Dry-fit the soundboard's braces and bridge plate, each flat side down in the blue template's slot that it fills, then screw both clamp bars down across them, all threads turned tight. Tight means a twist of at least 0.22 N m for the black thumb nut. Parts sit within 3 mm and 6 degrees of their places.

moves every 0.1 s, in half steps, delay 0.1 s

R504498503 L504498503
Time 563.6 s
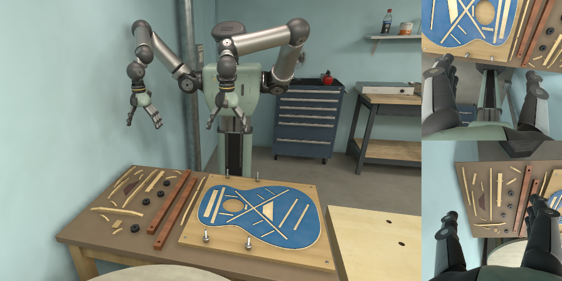C524 R421598516501600500598499482126t500425645i523574647m500574647r477574647e414499589 L514591482500600500402500519126t500576645i523426647m500426647r477426647e584506510

Ri500503499r500503499
Ri500511495r500511495
Ri500517491r500517491
Ri500520489r500520489
hold
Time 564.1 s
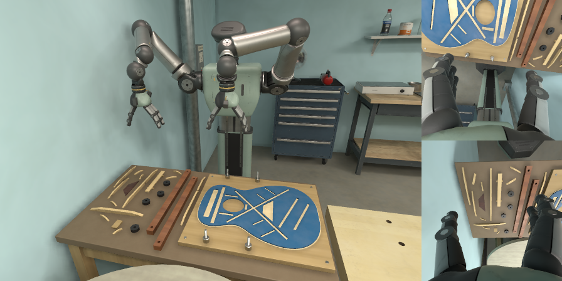C524 R422598516501600500598499483126t500425645i523585641m500574647r477585641e414499589 L515591482500600500402500519126t500576645i523426647m500426647r477426647e584506510

Ri500513491r500513491
Ri500507494r500507494
hold
Ri500504496r500504496
Rt500504500m500496500 L505500502
Rt500507500m500493500 L508502502
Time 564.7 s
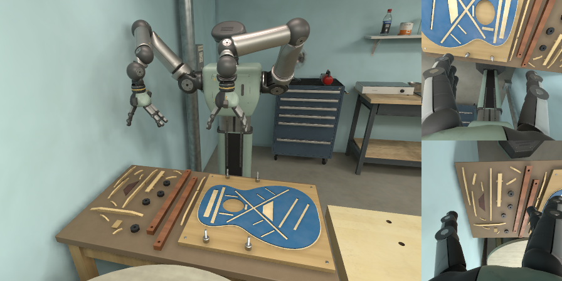C524 R422598516501600500598499483126t500424645i523599632m500574647r477599632e414499589 L515591482500600500402500519126t500576645i523426647m500426647r477426647e584506510

Rt500510500m500490500 L517508502
Rt500511500m500490500 L527512504
Rt500510500m500489500 L539516504
Rt500508500m500489500 L547520507
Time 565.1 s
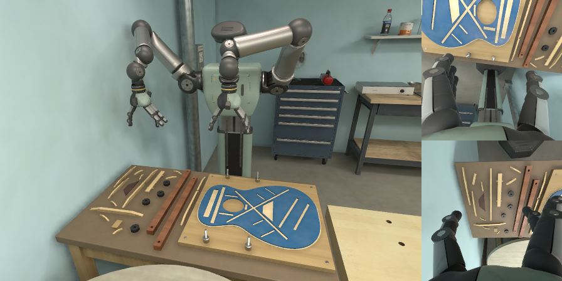C524 R421598516501600500598499483109t500435645i523599633m500562647r477599633e414499589 L518593482500600500402500519126t500576645i523426647m500426647r477426647e589507509

Rt500506499m500489499 L554524508
Rt500506499m500489499 L563530507
R501498502t500506499m500489498 L570534508
Rt500507500m500489494 L577536509
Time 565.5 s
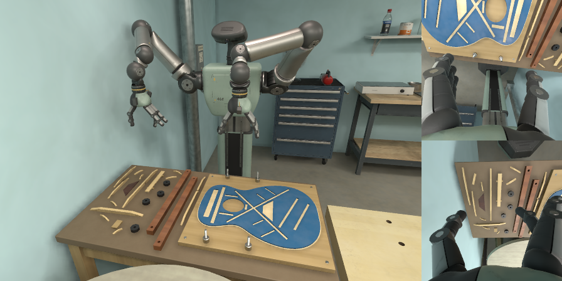C524 R422598516501600501598499483090t500442645i523599633m500550646r477599633e414499589 L528598483500600500402499519126t500576645i523426647m500426647r477426647e598509508

Rt500508500m500489490 L584540510
Rt500509500m500489487 L587542510e570522508
Rt500509497m500490490 L591544510e570524513
Rt500510494m500490494 L596546510e576530516
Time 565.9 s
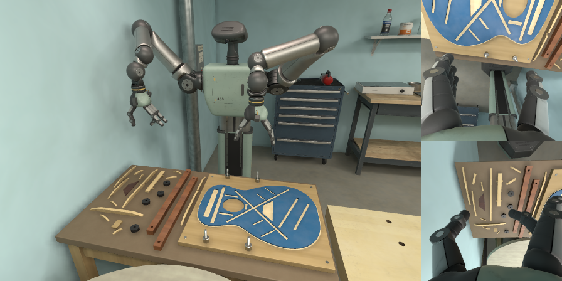C524 R421598515501600501598499482068t500450645i523599633m500536637r477599633e414499589 L545607485499600500402499519126t500576645i523426647m500426647r477426647e614514509

Rt500509491m500490497 L599548511
Rt500509488m500491499 L599548511
Rt500509488m500490499 L599548511
Rt500510492 L596548510
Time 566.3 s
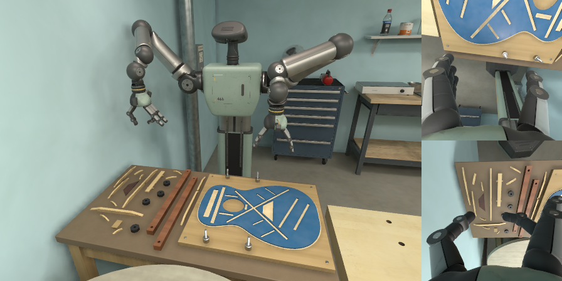C524 R422598516501600500598499483045t500462637i523599633m500524631r477599633e414499589 L566618486499600500402499519126t500576645i523426647m500426647r477426647e632522514

Rt500508496m500495500 L594548511e566542535
Rt500507499m500495500 L592546512501500497500
Rt500506500 L588542512
Rt500507501 L583540512
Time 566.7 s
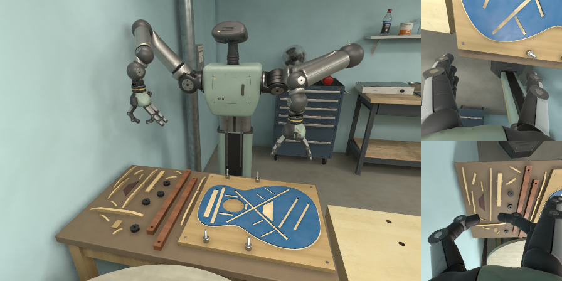C524 R422598515501600500598499483028t500472628i523599633m500517631r477599633e414499589 L586628488499600501402499519126t500576645i523426647m500426647r477426647e647532522

Rt500509500 L575536510
Rt500502499i500504497m500496498r500504497 L570534508e543558538
Rt500508496i500502499m500486493r500502499 L561530508e538554537
Rt500501500i500504497m500500501r500504497 L552526509e531550533
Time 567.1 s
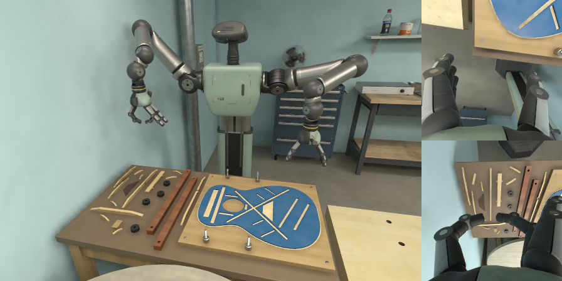C524 R422598515501600501598499482016t500479629i523600632m500513630r477600632e414499589 L604637490499600500402499519126t500576645i523426647m500426647r477426647e661547534

Rt500504501m500503502 L543522509e519544524
Rt500500501m500504502 L535518506e515536519
Rt500503501m500504501 L525510505
L515506503
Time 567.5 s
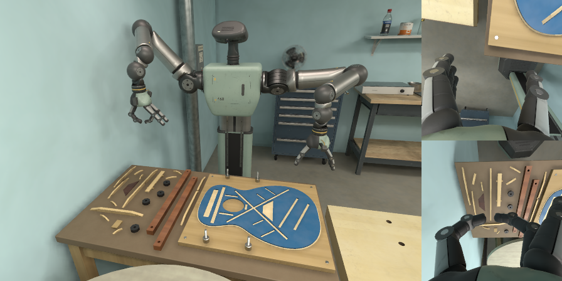C524 R422598515501600501598499482013t500482629i523602630m500512630r477602630e414499588 L613642491499600500402499519126t500576645i523426647m500426647r477426647e665555538

L508502502
hold
hold
hold
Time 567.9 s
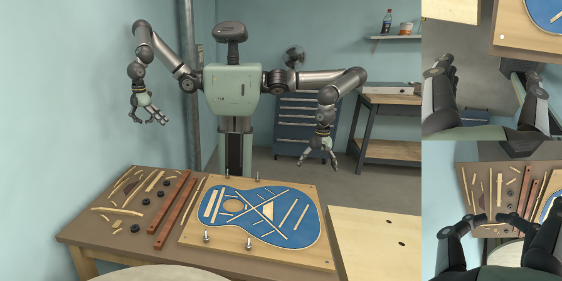C524 R422598515501600501598499483012t500484629i523602629m500514630r477602629e414499588 L615643491499600500402499519126t500576645i523426647m500426647r477426647e666557540

hold
hold
R500498504 L500498504
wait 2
L499496503
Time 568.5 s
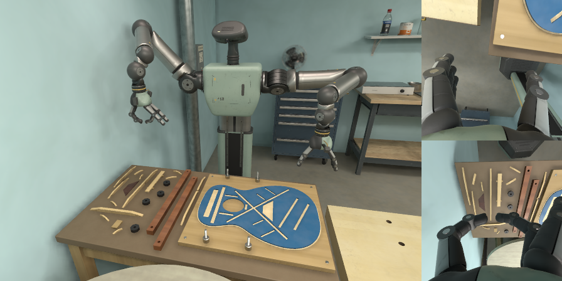C524 R422598516501600500598499483012t500484629i523603629m500514630r477603629e414499589 L615643491499600500402499518126t500576645i523426647m500426647r477426647e666557540

hold
R499498503
R499490503e501492497 L499492503e497488495
R499480503e501482497 L499480503e497476495
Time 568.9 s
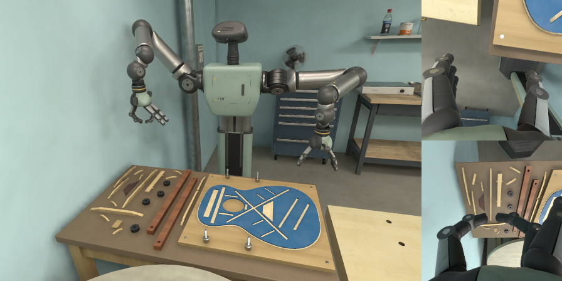C524 R422598516501600501598499483012t500484629i523603629m500514630r477603629e414499589 L615642491499600500402499518126t500576645i523426647m500426647r477426647e666557540

R499468503e501468497 L499468503e498466496
R499458503e501460497 L499458503e498460496
R499448503e504456498 L499448503e498456496
R499450503e504456498 L499448503e498456496
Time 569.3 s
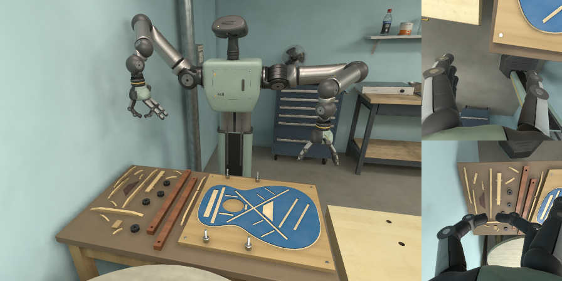C524 R422590516501600500598499483012t500484629i523603629m500514630r477603629e414493589 L615635491500600500402500519126t500576645i523426647m500426647r477426647e666550540

R499452503e504456498 L499450503e498454496
R499456503e501458497 L501456502e498456496
R499460503e500460496 L501460502e498458496
R499462503e500460496 L499460503e498458496
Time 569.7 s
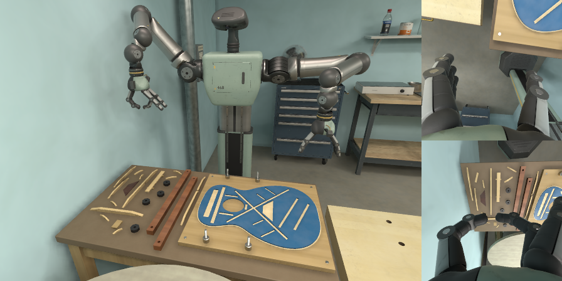C524 R422579516501600500598499483012t500484629i523603629m500514630r477603629e415481589 L615624491500600500402500519126t500576645i523426647m500426647r477426647e666539540

R500458504e501458497 L499458503e498456496
R500458504e501458497 L499456503e498456496
R499456503e500458496 L499456503e498456496
R499460503e499460494 L499460503e497456495
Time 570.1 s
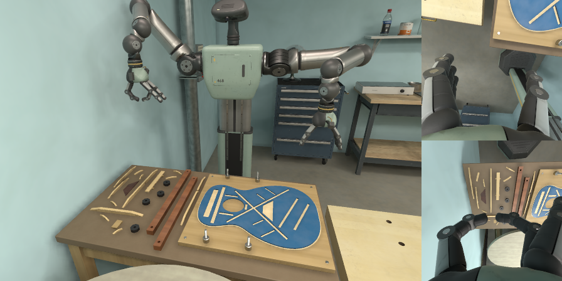C524 R422570516501600501598499483012t500484629i523603629m500514630r477603629e415472589 L615615491499600500402499519126t500576645i523426647m500426647r477426647e666530540

R499458503e500458496 L499458503e497456495
R499458503e500458496 L499456503e498456496
R499454503e501456497 L499454503e498454496
R499458503e500458496 L501458502e498454496
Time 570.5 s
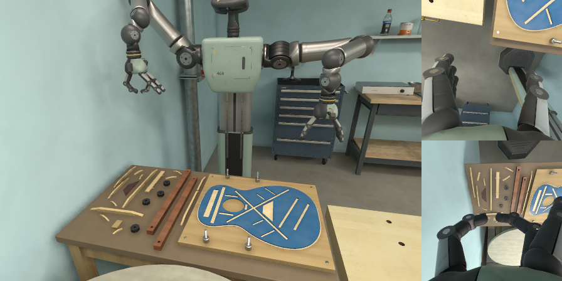C524 R422561516501600501598499483012t500484629i523603629m500514630r477603629e415463589 L615605491500600500402500519126t500576645i523426647m500426647r477426647e666521540

R499466503e496462493 L501466502e497456495
R499478503e495470491 L499476503e497466495
hold
R499498503
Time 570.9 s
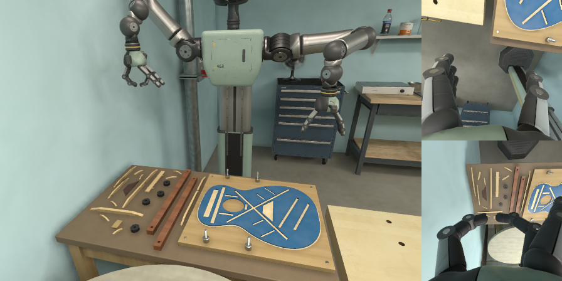C524 R422556516501600501598499482012t500484629i523603629m500514630r477603629e414457589 L615601491499600500402499519126t500576645i523426647m500426647r477426647e666514540

hold
hold
hold
B501500501
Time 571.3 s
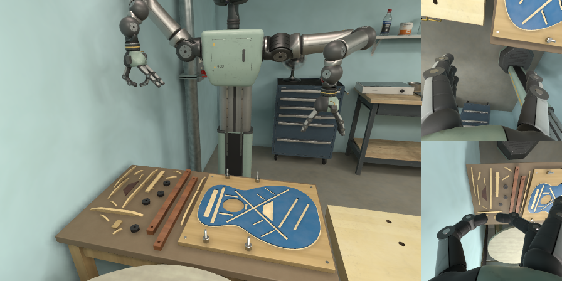C524 R422556516501600501598499482012t500484629i523603629m500514630r477603629e414457589 L615601491499600500402499519126t500576645i523426647m500426647r477426647e666515540

B506502509
B516506524
B527511541
B536515555
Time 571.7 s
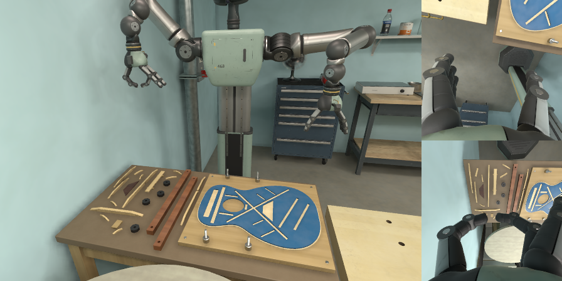C524 R428556504501600500599499489012t500484629i523603629m500514630r477603629e417457574 L622600492500600499401500512126t500576645i523426647m500426647r477426647e671514542

R510500487 B541518563
B543519567
B543519566
B538517559
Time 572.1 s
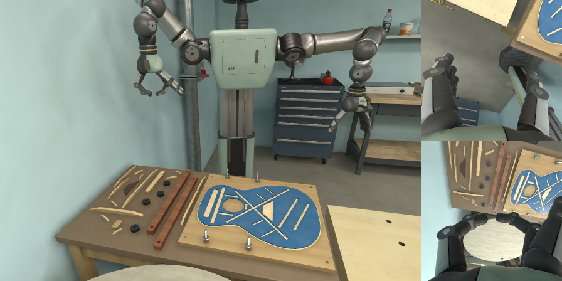C524 R452556468501600501600499506012t500484629i523603629m500514630r477603629e425457544 L645601490500600500400500495126t500576645i523426647m500426647r477426647e681514549

B529513545
B519508531
B509503516
hold
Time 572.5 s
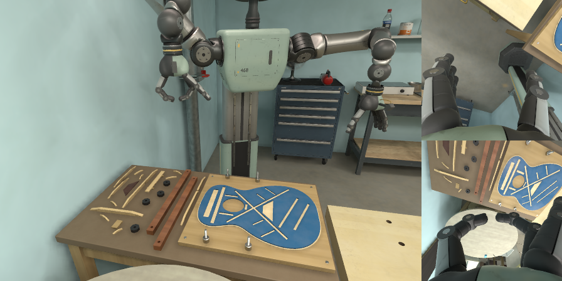C524 R473556448500600501598500518012t500484629i523603629m500514630r477603629e438457516 L662601494499600500402499482126t500576645i523426647m500426647r477426647e691515558

hold
hold
hold
hold
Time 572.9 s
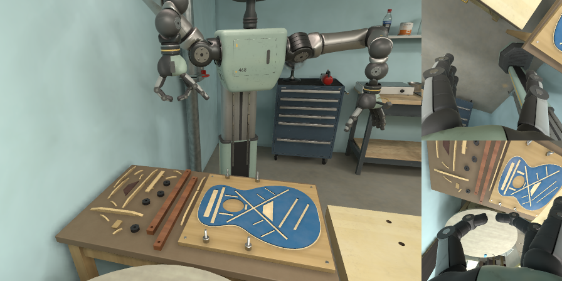C524 R470556449501600500598499518012t500484629i523603629m500514630r477603629e438457515 L660600495500600500402500483126t500576645i523426647m500426647r477426647e691515558

hold
hold
hold
hold
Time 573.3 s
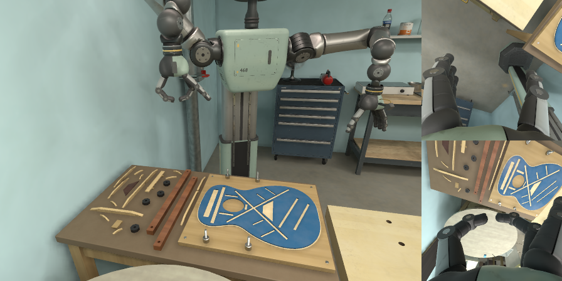C524 R472556448500600501598500519012t500484629i523603629m500514630r477603629e438457514 L661601494499600500402499483126t500576645i523426647m500426647r477426647e691514558

hold
R496500499
R491498495498500498500
R481494492496502497500
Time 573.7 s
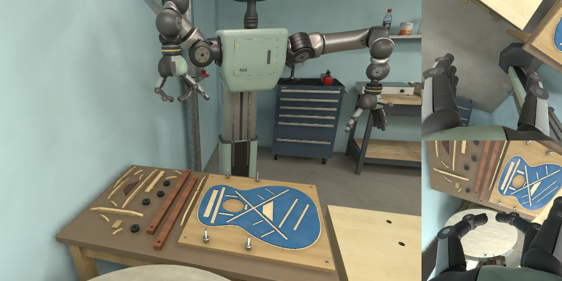C524 R471556448501600501598499519012t500484629i523603629m500514630r477603629e438457514 L660601494500600500402499483126t500576645i523426647m500426647r477426647e691514558

R467492492494504497500
R452492490491504495500
R442494487491506493500
R432494484489506493500
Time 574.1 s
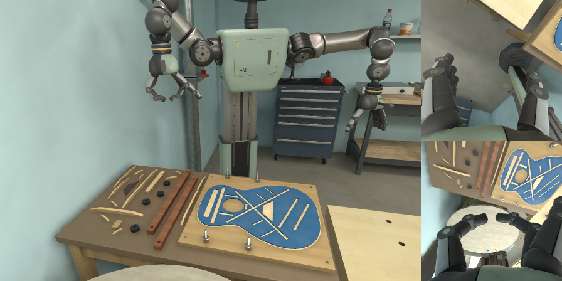C524 R462555445505600495599496515012t500484629i523603629m500514630r477603629e432461519 L661601494499600500402499483126t500576645i523426647m500426647r477426647e691515558

R421498482487506494500
R415504484487506492500
R406512490487506492500
R401520494487506492500
